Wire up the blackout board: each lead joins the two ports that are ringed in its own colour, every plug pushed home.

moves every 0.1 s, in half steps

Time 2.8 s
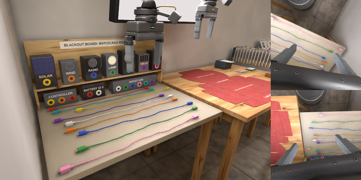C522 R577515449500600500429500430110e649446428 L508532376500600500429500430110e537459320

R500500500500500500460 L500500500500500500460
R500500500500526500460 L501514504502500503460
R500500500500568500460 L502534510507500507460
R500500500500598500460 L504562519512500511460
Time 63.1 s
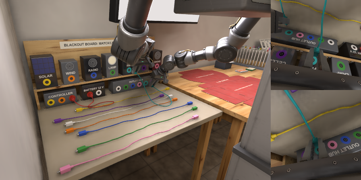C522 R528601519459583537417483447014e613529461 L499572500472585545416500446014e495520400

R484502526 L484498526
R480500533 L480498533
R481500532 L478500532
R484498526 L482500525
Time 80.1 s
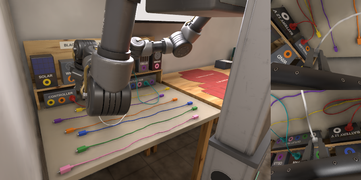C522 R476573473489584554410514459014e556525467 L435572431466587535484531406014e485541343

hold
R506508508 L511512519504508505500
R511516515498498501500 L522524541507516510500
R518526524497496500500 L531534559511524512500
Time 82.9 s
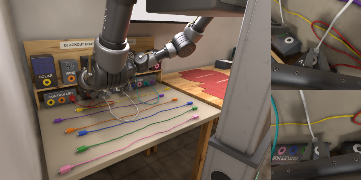C522 R481601491484584552417517447014e562525471 L453601473508573568427550454014e480535371

R478498534 L478498531
R481500531 L480500530
R485500526 L483500525
R487498519 L487500519498500501500
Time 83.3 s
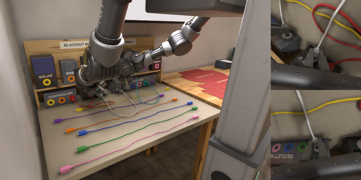C522 R477601497484584552417517447014e558523471 L449601478508574567427550453014e475531378

R489500518 L489498518
R489500518 L488498521
R487498522 L485500521
R485500526 L483500525
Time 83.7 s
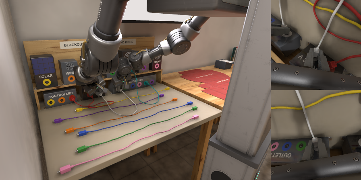C522 R476601499485584551417518447014e555522470 L448601481508574566427550453014e472527383

R481500529 L480500530
R481500531 L479500533
L481500529
hold
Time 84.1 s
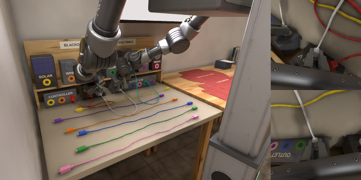C522 R476601500485585551417518447014e552521469 L448601481509575566427550453014e470524387

hold
R489500515 L489500515504498502500
R496500505 L495500504
R498500504 L497498502
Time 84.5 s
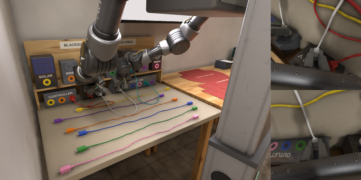C522 R476601500485584552417518447014e554522470 L448601481509575566427550453014e471526384

R498500504502500503511 L497498502503498500511
hold
L500500503501500502500
hold
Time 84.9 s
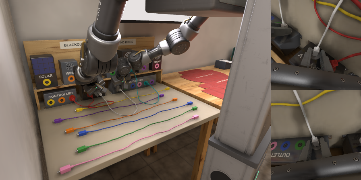C522 R475601501484584552417517447025e554522471 L447601482508574567427550453025e472527384

hold
R502498499
R502498499
hold
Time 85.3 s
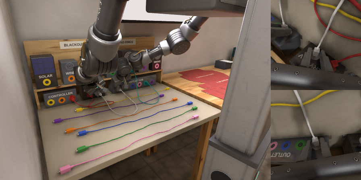C522 R475601500484584552417517447025e555522471 L447601482508574567427550454025e472527383

hold
R504492492 L500496493
R509480478 L501488482
R517466463499502498500e528508512 L505476466
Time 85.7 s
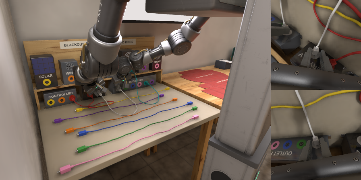C522 R476598498484584552417517447025e557523471 L447599480508574567427550453025e473529381

R525454449497506500500 L505470456500498500500
R535448440492516503500 L497474455496492498500
R542446432486526505500 L489482461490484497500
R552450429484532505500 L482490466486476495500
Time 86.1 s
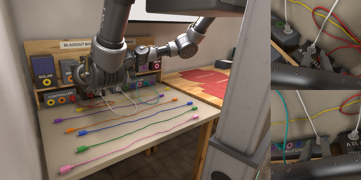C522 R484588485488587548410512457025e565527471 L446594471503577564431548446025e478534371

R560456433484534505500 L479496471484472495500
R574464438485536506500 L474498472482470496500
R584472449486538505500 L476500471483470497500
R595486460488540504500 L476500471483470500500
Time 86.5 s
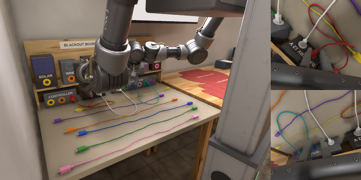C522 R499580473496591541402504480025e576533465 L441594465493584554446543427025e481536369

R603498472490540503500 L477500472483470500500
R608512485492540503500 L476500471484470502500
R614520496495540504500 L476502471484470502500
R612528507498540501500 L476502471482470503500
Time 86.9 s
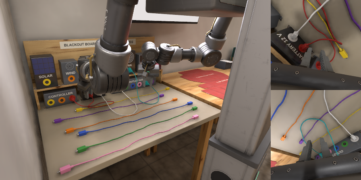C522 R521583471504593536400501507025e593536465 L437594459482589541463533413025e482536368

R608532515500540500500 L475500473484470505500
R599534524502540499500 L476502471485468503500
R589534527503540498500 L477504472486468505500
R580530528505540496500 L477504472486468505500
